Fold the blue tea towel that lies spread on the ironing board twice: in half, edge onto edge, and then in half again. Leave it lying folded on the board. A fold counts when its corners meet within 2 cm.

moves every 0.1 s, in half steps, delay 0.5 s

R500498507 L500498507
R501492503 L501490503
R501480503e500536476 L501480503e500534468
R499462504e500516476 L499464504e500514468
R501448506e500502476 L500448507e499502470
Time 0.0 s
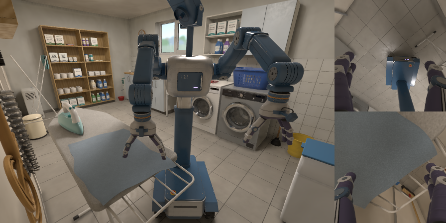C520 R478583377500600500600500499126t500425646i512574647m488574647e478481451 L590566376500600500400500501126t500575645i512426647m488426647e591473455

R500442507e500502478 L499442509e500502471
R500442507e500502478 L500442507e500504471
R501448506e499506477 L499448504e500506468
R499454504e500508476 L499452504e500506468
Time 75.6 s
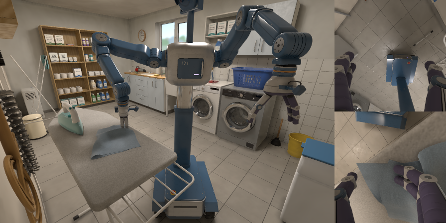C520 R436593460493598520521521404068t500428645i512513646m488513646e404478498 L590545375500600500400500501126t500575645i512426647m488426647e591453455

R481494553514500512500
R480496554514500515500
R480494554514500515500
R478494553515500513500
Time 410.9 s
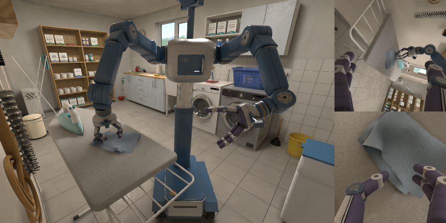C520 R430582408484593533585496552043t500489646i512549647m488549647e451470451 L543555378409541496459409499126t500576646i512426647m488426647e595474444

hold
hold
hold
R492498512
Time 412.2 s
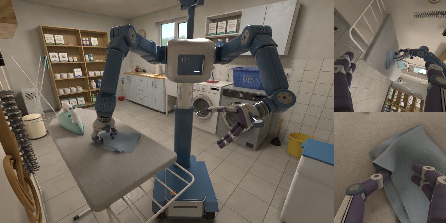C520 R421588415467588535574500567042t500489646i512548646m488548647e449473450 L543555378409541496459409499126t500576646i512426647m488426647e595474444

R497496508
hold
Ri500492500m500492500
Ri500486501m500485501
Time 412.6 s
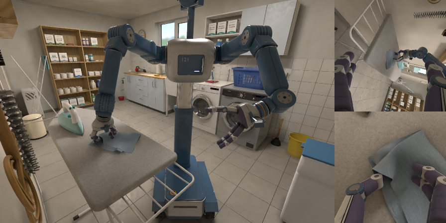C520 R419589418467588535574500567042t500489646i512548646m488548647e447473451 L543555378409541496459409499126t500576646i512426647m488426647e595474444

Ri500490502m500489502
Ri500491502m500490502
Ri500490501m500490501
Ri500489501m500488500
Ri500488500m500488500
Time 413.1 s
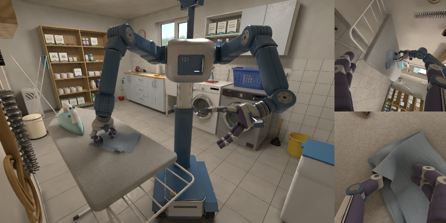C520 R419589418467588535574500567038t500489646i512545647m488545647e447473451 L543555378409541496459409499126t500576646i512426647m488426647e595474444

Ri500488500m500488499
Ri500488499m500488499
Ri500488498m500488498
Ri500490498m500491498
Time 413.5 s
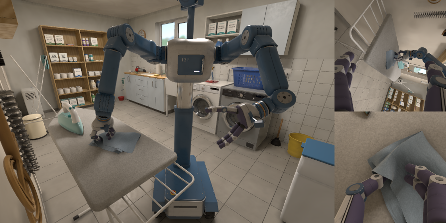C520 R419589418467588535574500567026t500489646i512532648m488531649e447473451 L543555378409541496459409499126t500576646i512426647m488426647e595474444

Rm500494499
hold
hold
Rt500509496i500492496m500492496
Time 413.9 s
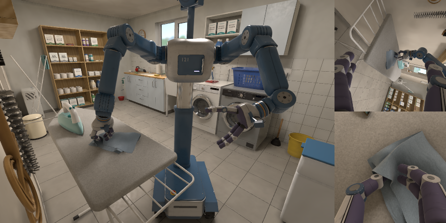C520 R419589418467588535574500567012t500489646i512518648m488517648e447473451 L543555378409541496459409499126t500576646i512426647m488426647e595474444

hold
hold
hold
hold
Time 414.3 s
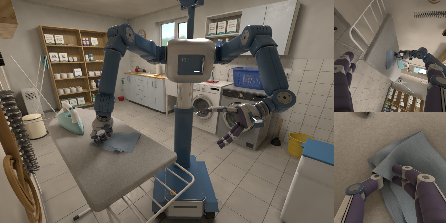C520 R419589418467588535574500567004t500489646i512511647m488510647e447473451 L543555378409541496459409499126t500576646i512426647m488426647e595474444

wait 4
R493488507
R489480509
R485476511
R483476510
R482480509499504502500
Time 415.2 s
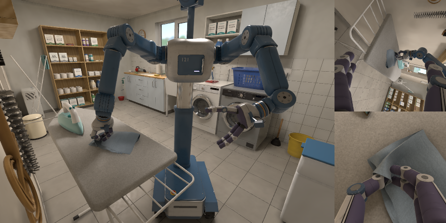C520 R419589418467588535574500567000t500493644i512508645m488507645e447473451 L543555378409541496459409499126t500576646i512426647m488426647e595474444

R479482510501506503500
R476486510501508503500
R474490509502510501500
R473494511500512500500
